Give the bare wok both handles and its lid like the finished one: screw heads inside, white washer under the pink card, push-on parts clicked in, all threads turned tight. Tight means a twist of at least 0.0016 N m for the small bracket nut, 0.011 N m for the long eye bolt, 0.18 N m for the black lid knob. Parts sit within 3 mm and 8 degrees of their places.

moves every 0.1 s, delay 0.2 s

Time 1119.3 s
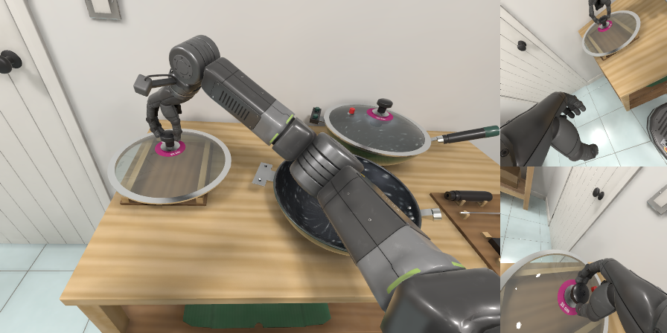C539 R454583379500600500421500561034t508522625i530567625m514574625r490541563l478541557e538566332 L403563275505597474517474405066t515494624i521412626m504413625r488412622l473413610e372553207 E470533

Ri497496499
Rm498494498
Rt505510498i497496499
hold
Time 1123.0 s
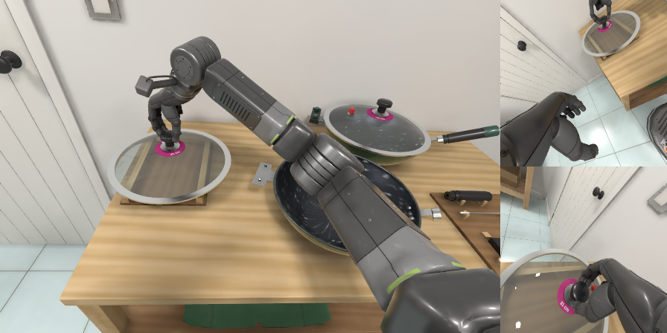C539 R454584379500600500421500561034t515523624i524572625m506571625r490541559l479540554e538566332 L403563275505597474517474405066t515494624i521412626m504413625r488412622l473413610e372553207 E470533

R501498499501499501500
Rr500501499l500501499
R501499499500500500500
hold
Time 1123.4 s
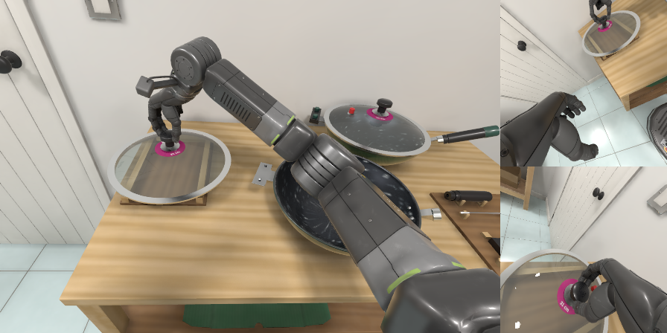C539 R454584379500600500421499561034t515523624i524572625m506572625r490541557l479540552e538566332 L403563275505597474517474405066t515494624i521412626m504413625r488412622l473413610e372553207 E470533

Rr499501499l500501499
hold
R500501499
R500503499500503500500
R501504499500508500500
R501504500500511500500
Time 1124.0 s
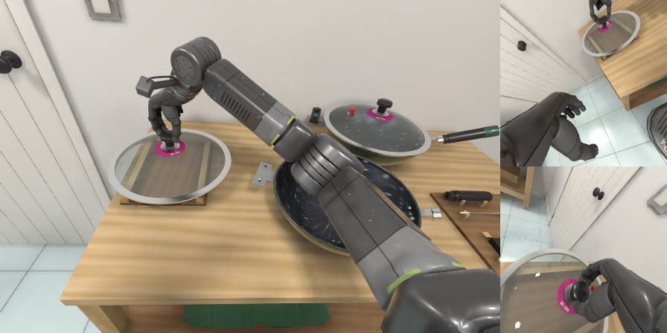C539 R454584379500600500421500561034t515523624i524572625m506572625r490543556l478541551e538567332 L403563275505597474517474405066t515494624i521412626m504413625r488412622l473413610e372552207 E470533

R501504500500512500500
R501504500500512500500
R501504500500512500500
R501504500499512499500
